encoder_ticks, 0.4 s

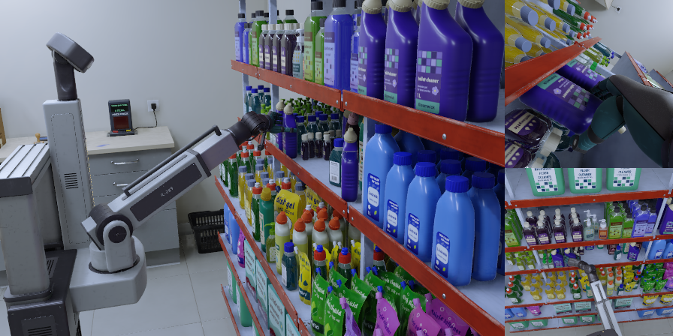R joints -16 116 115 44 -46 -122, 736 291 442, 97 15 -21, -16 99 0, 91, tips 15 -4 122, 21 101 120, 4 103 123, -12 103 119, -28 99 100. Torso joints 513. Base. Camera 167 -1565 832, 21 94 -27, 97 -23 -4
1864,3368,115,2544,1521,666,91,15,-4,122,21,101,120,4,103,123,-12,103,119,-28,99,100,513,0,0,2048

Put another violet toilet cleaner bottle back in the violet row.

1864,3368,115,2544,1521,665,86,15,4,122,21,104,119,4,104,123,-12,104,119,-28,95,102,513,0,0,2048
